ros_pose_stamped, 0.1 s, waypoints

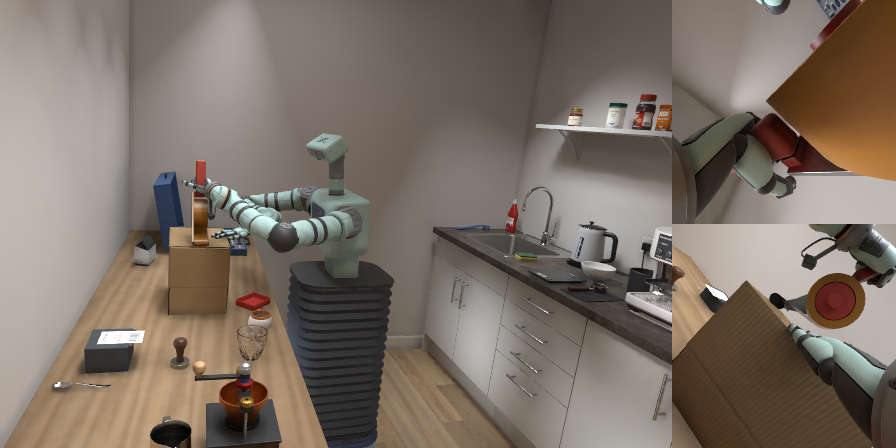R 431 -4 203, 43 12 -90, 86 24 44, 25, tips 46 87 62, 22 121 80, 4 129 84. L 598 6 456, 91 -41 6, 41 87 -27, 0, tips -1 -15 102, 16 -27 68, 4 -28 68. Base. Camera 634 1809 733, -31 -92 -21, -95 30 9
right_pose: {position: {x: 0.4306, y: -0.0035, z: 0.2034}, orientation: {x: 0.589, y: 0.775, z: 0.182, w: 0.137}}
right_gripper: {position: 0.0253}
right_thumb: {thumb_x: 0.0465, thumb_y: 0.0874, thumb_z: 0.0622}
right_index: {index_x: 0.0222, index_y: 0.1214, index_z: 0.0802}
right_middle: {middle_x: 0.0036, middle_y: 0.1291, middle_z: 0.0837}
left_pose: {position: {x: 0.5981, y: 0.0058, z: 0.4565}, orientation: {x: 0.049, y: 0.683, z: -0.250, w: 0.685}}
left_gripper: {position: 0.0001}
left_thumb: {thumb_x: -0.0009, thumb_y: -0.0147, thumb_z: 0.1019}
left_index: {index_x: 0.0155, index_y: -0.0268, index_z: 0.0677}
left_middle: {middle_x: 0.0042, middle_y: -0.0280, middle_z: 0.0677}
base: {forward: 0.0000, left: 0.0000, turn_left: 0.000}

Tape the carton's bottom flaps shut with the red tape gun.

right_pose: {position: {x: 0.4315, y: -0.0040, z: 0.1994}, orientation: {x: 0.588, y: 0.779, z: 0.174, w: 0.129}}
right_gripper: {position: 0.0102}
right_index: {index_x: 0.0214, index_y: 0.1157, index_z: 0.0864}
right_middle: {middle_x: 0.0036, middle_y: 0.1231, middle_z: 0.0897}
left_pose: {position: {x: 0.6001, y: 0.0205, z: 0.4542}, orientation: {x: 0.041, y: 0.684, z: -0.251, w: 0.684}}
left_gripper: {position: 0.0005}
left_thumb: {thumb_x: 0.0009, thumb_y: -0.0172, thumb_z: 0.1016}
left_index: {index_x: 0.0162, index_y: -0.0278, index_z: 0.0629}
left_middle: {middle_x: 0.0044, middle_y: -0.0274, middle_z: 0.0594}
base: {forward: 0.0003, left: -0.0005, turn_left: 0.001}
